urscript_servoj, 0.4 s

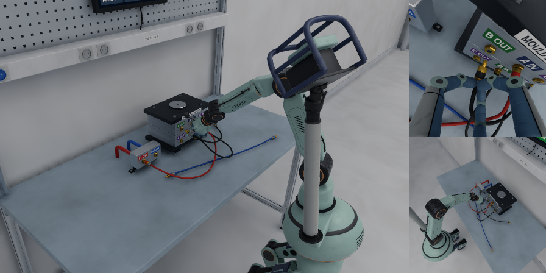R joints -7 12 108 -47 19 143, 576 12 131, 61 -15 -78, -14 -99 8, 4, tips 0 -11 134, 6 3 129, -5 11 134. Torso joints 201. Base. Camera -280 1257 1009, 46 -73 -51, -83 -55 4
servoj([-0.1163, 0.2010, 1.8843, -0.8151, 0.3301, 2.4944])
rq_move(248)
set_thumb([0.000, -0.011, 0.134])
set_index([0.006, 0.003, 0.129])
set_middle([-0.005, 0.011, 0.134])
set_torso([0.201])
set_base([0.000, 0.000, 0.0000])

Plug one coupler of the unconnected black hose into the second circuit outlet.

servoj([-0.1119, 0.2257, 1.8277, -0.7441, 0.3504, 2.4188])
rq_move(254)
set_thumb([0.000, -0.002, 0.129])
set_index([0.003, 0.002, 0.128])
set_middle([0.001, 0.000, 0.127])
